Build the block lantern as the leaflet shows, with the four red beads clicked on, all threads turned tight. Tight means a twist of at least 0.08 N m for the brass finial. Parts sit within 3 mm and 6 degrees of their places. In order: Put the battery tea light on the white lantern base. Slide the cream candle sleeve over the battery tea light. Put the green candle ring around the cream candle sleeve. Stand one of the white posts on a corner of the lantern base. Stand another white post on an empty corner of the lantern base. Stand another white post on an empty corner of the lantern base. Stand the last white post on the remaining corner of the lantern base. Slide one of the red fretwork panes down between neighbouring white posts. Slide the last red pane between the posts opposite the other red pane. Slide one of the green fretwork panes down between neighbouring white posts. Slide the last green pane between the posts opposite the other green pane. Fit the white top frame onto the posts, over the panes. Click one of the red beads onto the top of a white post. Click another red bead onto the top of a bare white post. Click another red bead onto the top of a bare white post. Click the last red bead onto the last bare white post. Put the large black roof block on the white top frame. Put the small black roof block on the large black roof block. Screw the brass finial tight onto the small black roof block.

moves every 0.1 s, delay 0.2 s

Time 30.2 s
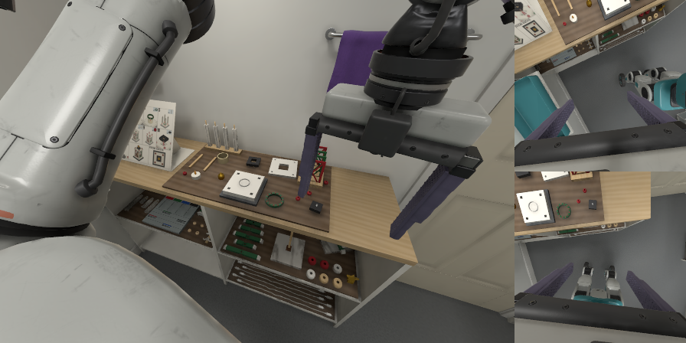C539 R534559294500600500583500444128e587502241 L404546312500600500583500444128e478492309 E534539

R499500500 B500500547
L499500500 B500500554
L499500500 B500500560
B500500566
B500500571
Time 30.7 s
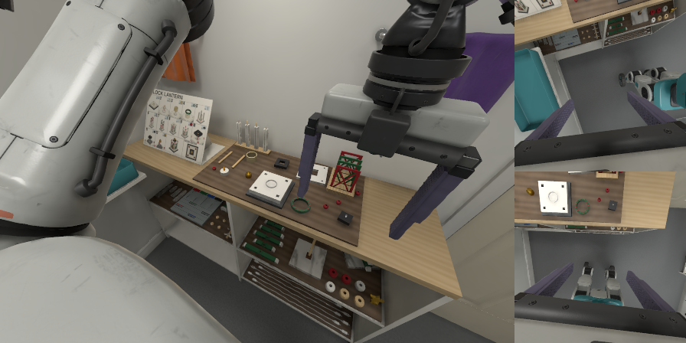C539 R533559294500600500583500444128e588502240 L403546312500600500583500444128e480492309 E534539

R499500500 B500500575
B500500578
B500500579
L499500499 B500500579
B500500578
